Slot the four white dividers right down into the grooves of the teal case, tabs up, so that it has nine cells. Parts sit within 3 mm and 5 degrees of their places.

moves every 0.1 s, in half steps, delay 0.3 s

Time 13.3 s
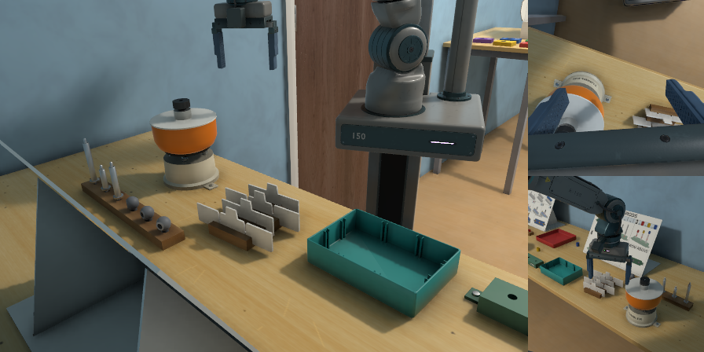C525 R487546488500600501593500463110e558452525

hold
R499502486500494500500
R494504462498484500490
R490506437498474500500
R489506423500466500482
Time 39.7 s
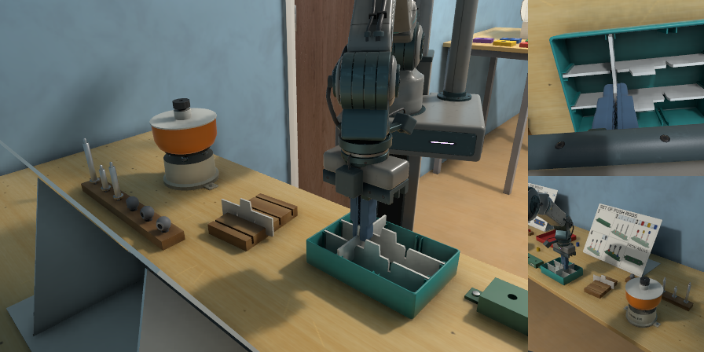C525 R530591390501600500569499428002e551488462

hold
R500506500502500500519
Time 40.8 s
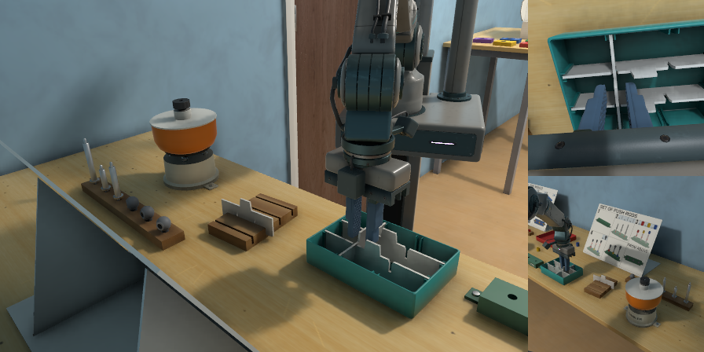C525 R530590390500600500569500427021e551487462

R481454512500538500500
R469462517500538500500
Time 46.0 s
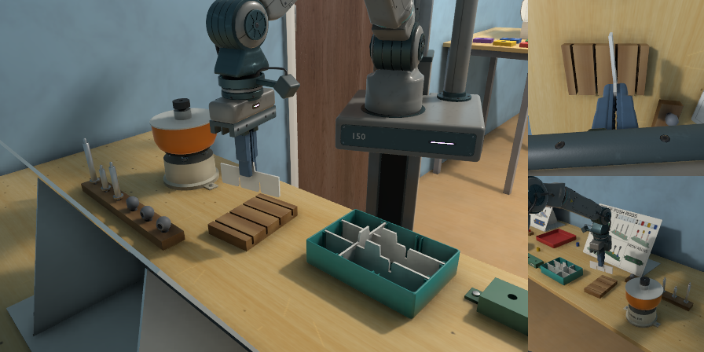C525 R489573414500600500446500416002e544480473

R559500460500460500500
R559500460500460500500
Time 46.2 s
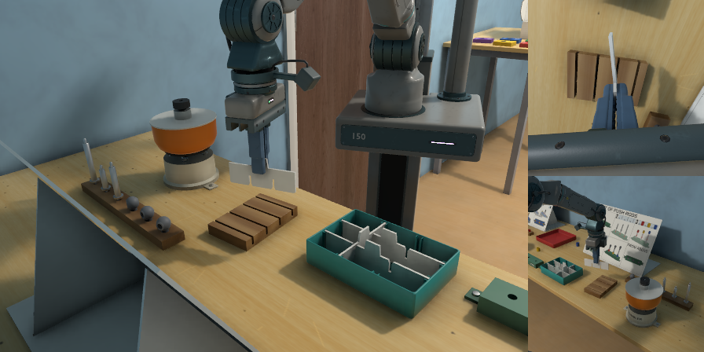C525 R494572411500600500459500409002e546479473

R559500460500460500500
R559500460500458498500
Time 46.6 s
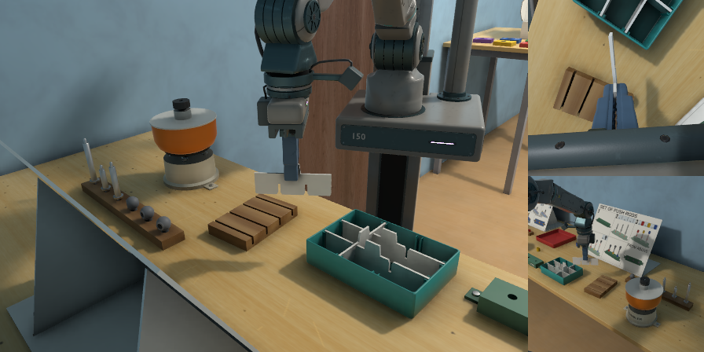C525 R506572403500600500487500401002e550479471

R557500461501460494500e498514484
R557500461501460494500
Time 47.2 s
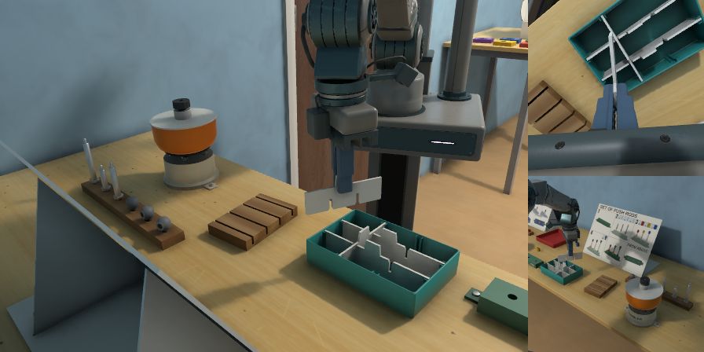C525 R524572391504600501530500405002e552482466

R547516465503462494500
R538522474503468494500
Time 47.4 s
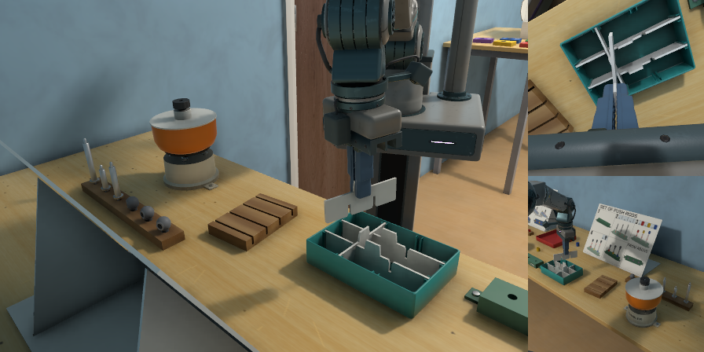C525 R529571387506600503543500410002e553484464

R519520486502480496500
R508508495
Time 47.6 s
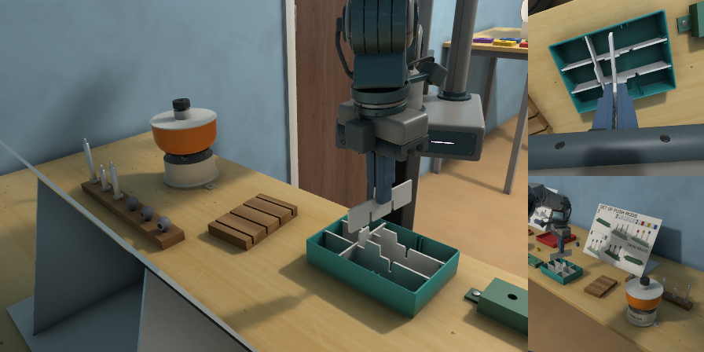C525 R535572382507600505556500417002e554488460

R500500500
hold
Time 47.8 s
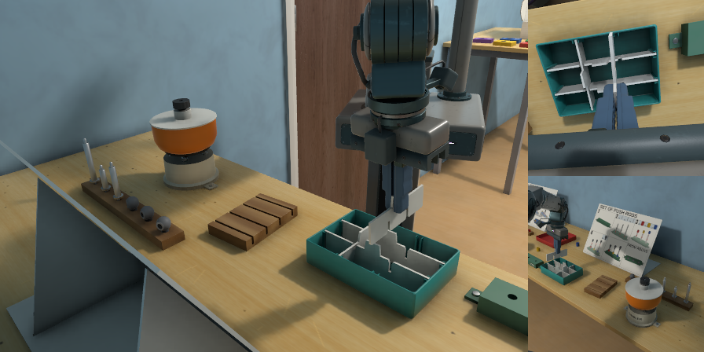C525 R539574380509599508566500425002e554492457

R498504500
R498520498
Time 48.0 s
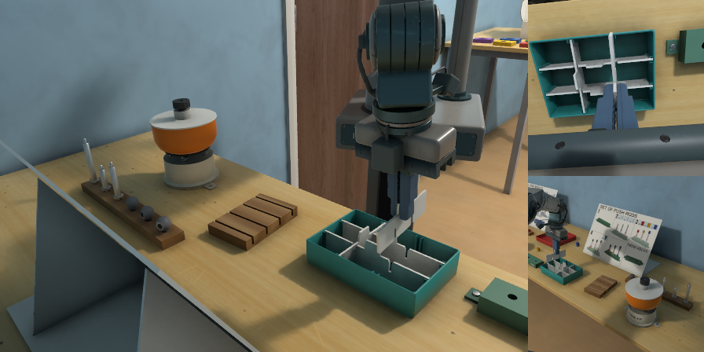C525 R540575379509599508569499427002e554493457

R496536498502498502500
R498540498
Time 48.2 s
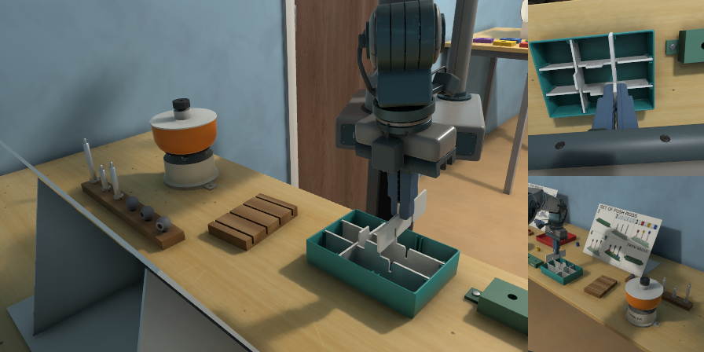C525 R540575379509599508568499427002e554493457

R498532498
R498524498
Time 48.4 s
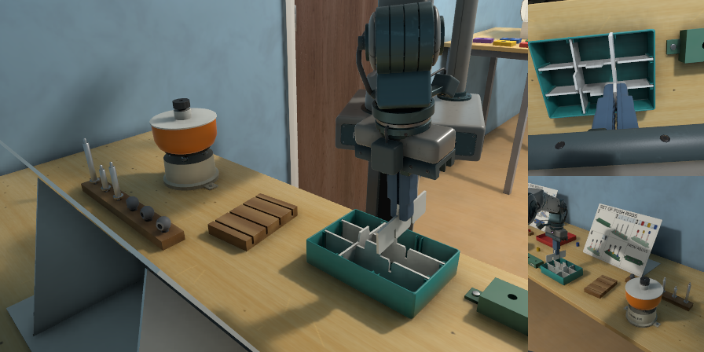C525 R540577379509599508568499427002e554494456

R495518494498500500500
R496518496496500502500
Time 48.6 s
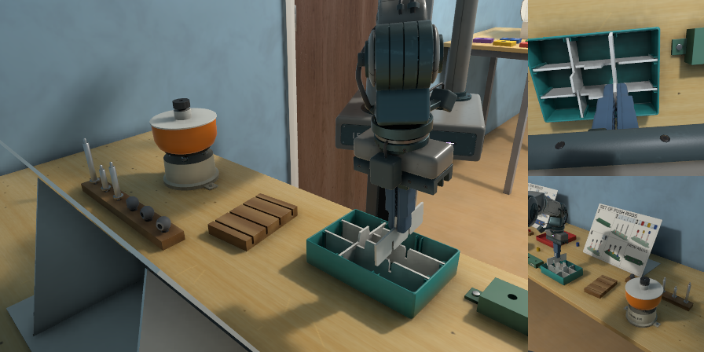C525 R540581379509599509569501428002e554496455

R498520500493500507500
R502530502489502511500
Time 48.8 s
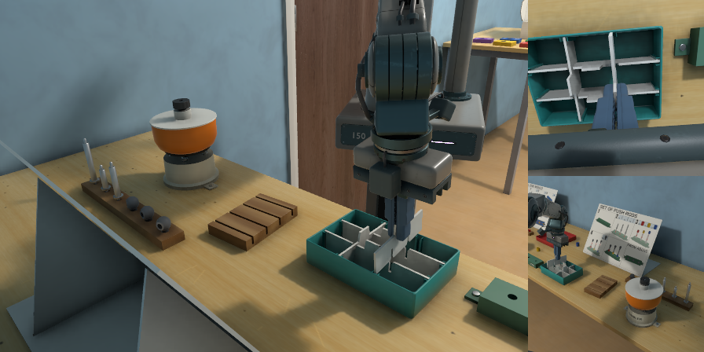C525 R540584378509599509569501428002e554497454

R502540504487500515500
R502538502491500511500
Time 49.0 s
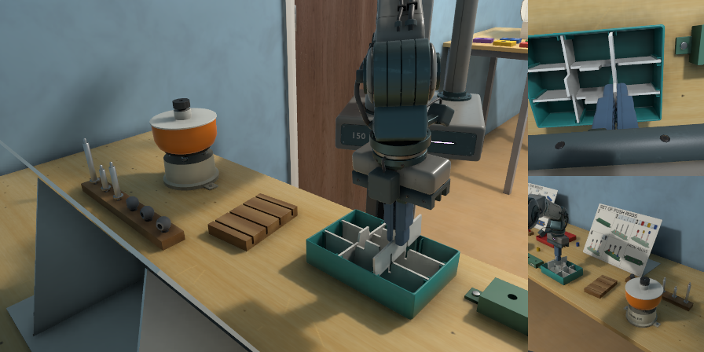C525 R539585378508599508569500428002e554498454

R500528502
R500514500
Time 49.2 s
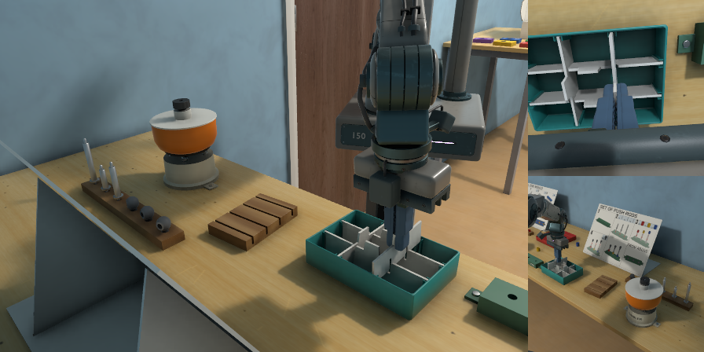C525 R539588378505600504569500427002e555496455

hold
hold
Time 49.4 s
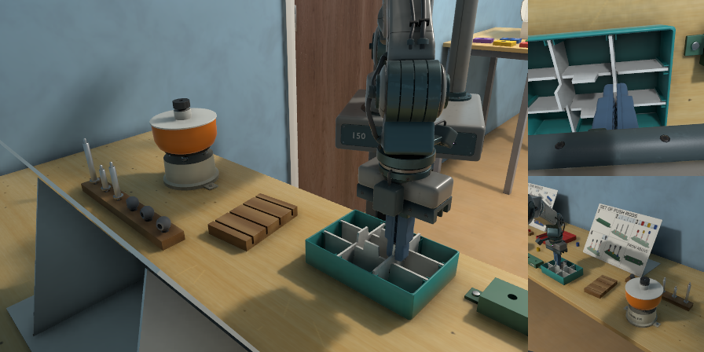C525 R540592378500600501569500427002e556494455

R500508500500500500519
hold
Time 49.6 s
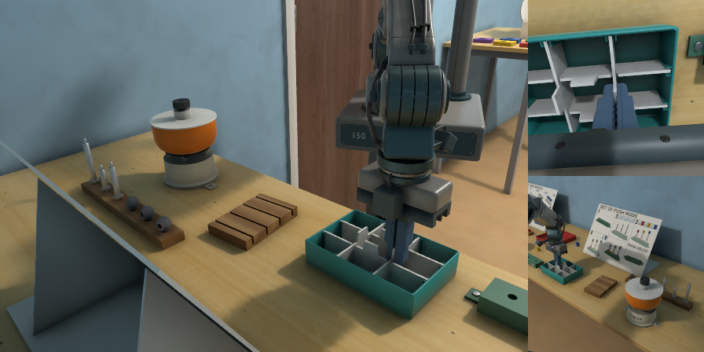C525 R540593378500600500569500427002e556495455

hold
hold
R500486502
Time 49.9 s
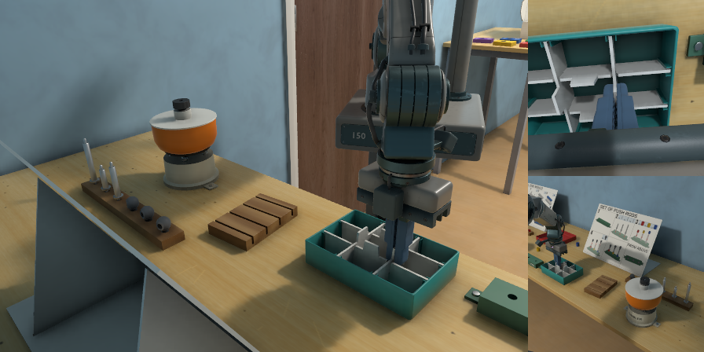C525 R540594378500600500569500427010e556495455

R500464500
R502436502500500500521
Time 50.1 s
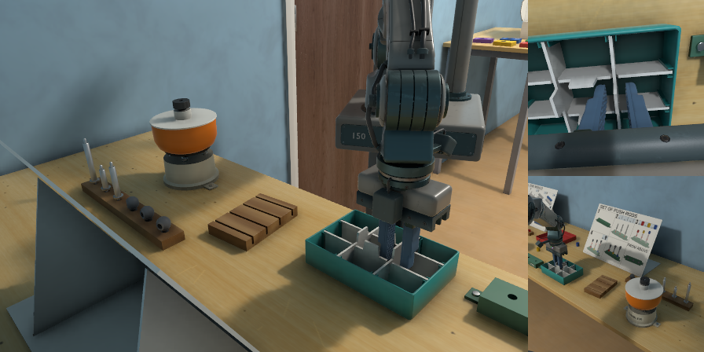C525 R539595378500600500569500427021e556495454

R506412503
R511400509500498500540
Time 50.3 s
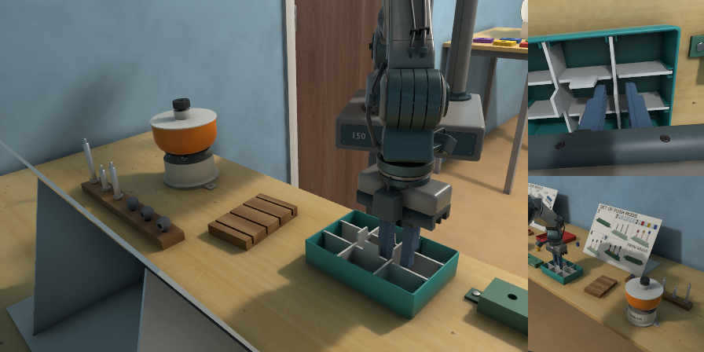C525 R540594378500600500569500427021e556495455

R518396516500498500540
R520408520500500500538
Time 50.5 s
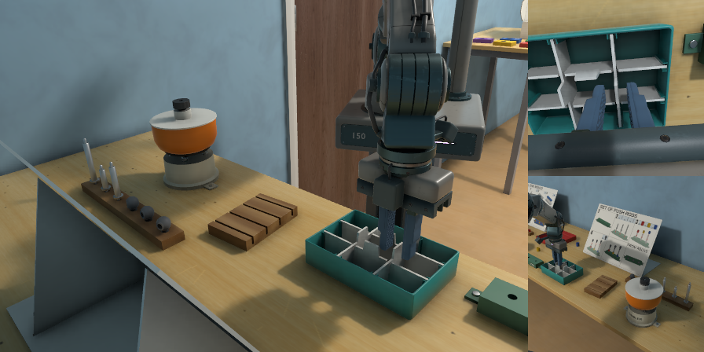C525 R540588378500600500569500427039e557492456

R518426518
R511454513
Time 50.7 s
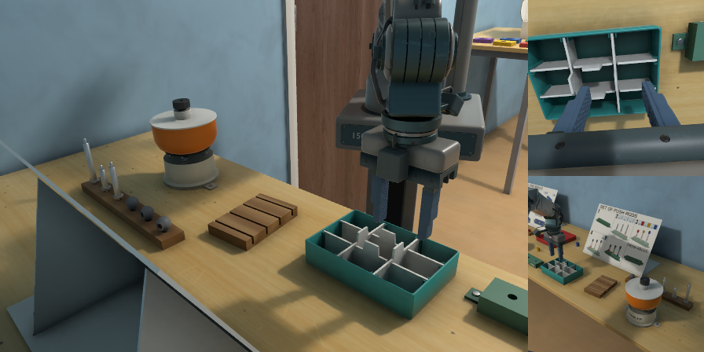C525 R541578379500600500569500428072e558487459

R505478506
hold
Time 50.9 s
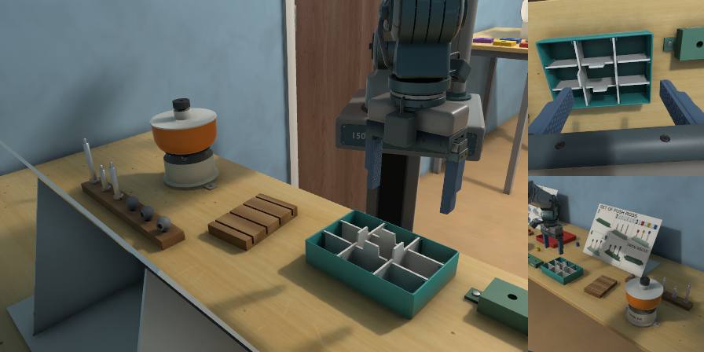C525 R543568381500600500569500428110e560482463

hold
hold
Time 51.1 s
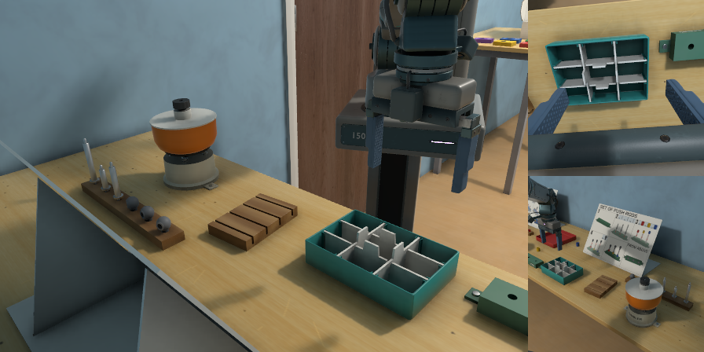C525 R544563382500600500569500428110e561479466

hold
hold
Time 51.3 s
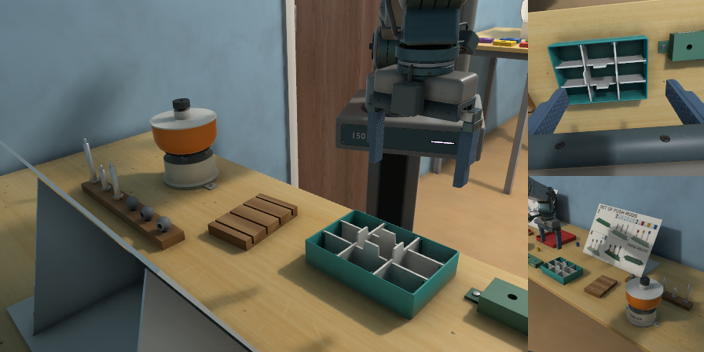C525 R544562383500600500569500428110e561479466

hold
hold
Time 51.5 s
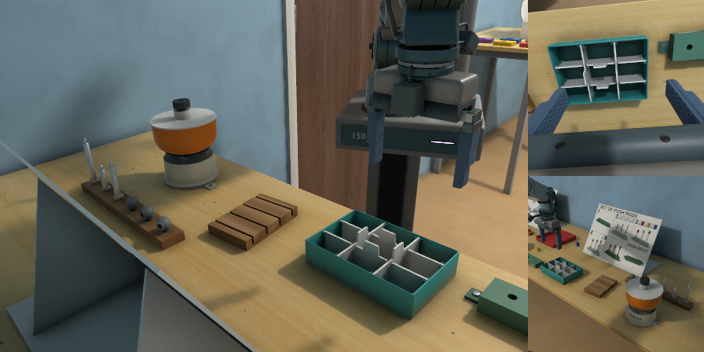C525 R544562383500600500569500427110e561479466

hold
hold
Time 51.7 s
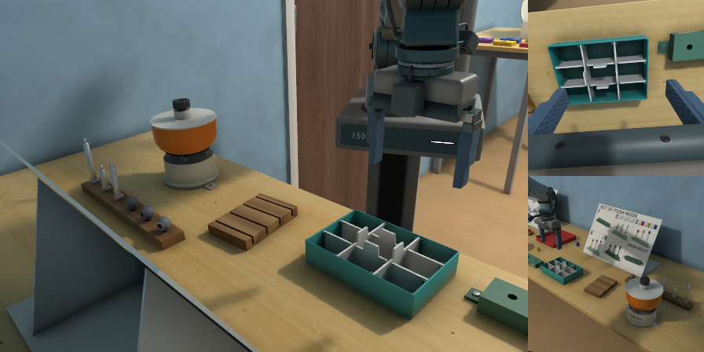C525 R544562383500600500569500427110e561479466

hold
hold
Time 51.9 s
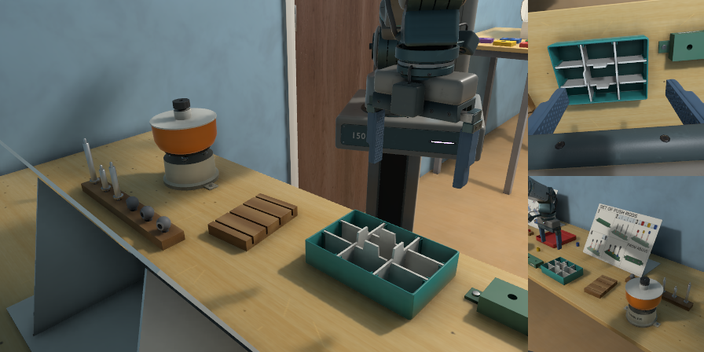C525 R544562383500600500569500427110e561479466

hold
hold
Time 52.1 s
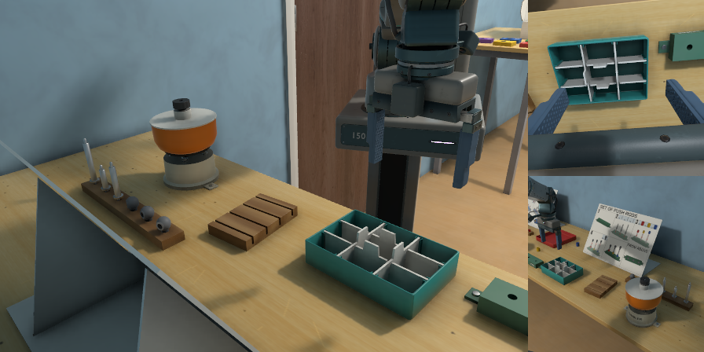C525 R544562383500600500569500427110e561479466

done
